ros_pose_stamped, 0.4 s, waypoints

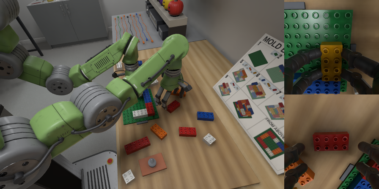R 557 24 859, 0 0 -100, -94 -33 0, 81, tips 19 -49 147, 18 49 147, -18 48 147, -18 -49 147. L 432 151 841, 0 -1 -100, 20 98 -1, 25, tips 19 20 146, 18 -21 146, -18 -20 146, -18 20 146. Base. Camera 329 -362 1356, 17 67 -72, 94 -34 -9
right_pose: {position: {x: 0.5574, y: 0.0243, z: 0.8594}, orientation: {x: -0.815, y: 0.580, z: 0.001, w: 0.001}}
right_gripper: {position: 0.0813}
right_thumb: {thumb_x: 0.0188, thumb_y: -0.0485, thumb_z: 0.1469}
right_index: {index_x: 0.0184, index_y: 0.0488, index_z: 0.1467}
right_middle: {middle_x: -0.0184, middle_y: 0.0485, middle_z: 0.1467}
right_ring: {ring_x: -0.0184, ring_y: -0.0488, ring_z: 0.1469}
left_pose: {position: {x: 0.4323, y: 0.1513, z: 0.8412}, orientation: {x: -0.101, y: -0.995, z: 0.005, w: 0.002}}
left_gripper: {position: 0.0246}
left_thumb: {thumb_x: 0.0189, thumb_y: 0.0195, thumb_z: 0.1457}
left_index: {index_x: 0.0184, index_y: -0.0211, index_z: 0.1459}
left_middle: {middle_x: -0.0184, middle_y: -0.0203, middle_z: 0.1459}
left_ring: {ring_x: -0.0184, ring_y: 0.0205, ring_z: 0.1456}
base: {forward: 0.0000, left: 0.0000, turn_left: 0.000}

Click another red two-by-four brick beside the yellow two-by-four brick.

right_pose: {position: {x: 0.5570, y: 0.0242, z: 0.8596}, orientation: {x: -0.815, y: 0.580, z: 0.001, w: 0.001}}
right_gripper: {position: 0.0817}
right_thumb: {thumb_x: 0.0188, thumb_y: -0.0487, thumb_z: 0.1469}
right_index: {index_x: 0.0184, index_y: 0.0489, index_z: 0.1469}
right_middle: {middle_x: -0.0184, middle_y: 0.0488, middle_z: 0.1467}
right_ring: {ring_x: -0.0184, ring_y: -0.0491, ring_z: 0.1469}
left_pose: {position: {x: 0.4295, y: 0.1509, z: 0.8200}, orientation: {x: -0.101, y: -0.995, z: 0.005, w: 0.001}}
left_gripper: {position: 0.0097}
left_thumb: {thumb_x: 0.0179, thumb_y: -0.0114, thumb_z: 0.1296}
left_index: {index_x: 0.0184, index_y: 0.0220, index_z: 0.1208}
left_middle: {middle_x: -0.0184, middle_y: 0.0229, middle_z: 0.1206}
left_ring: {ring_x: -0.0184, ring_y: -0.0214, ring_z: 0.1205}
base: {forward: -0.0001, left: 0.0000, turn_left: 0.000}
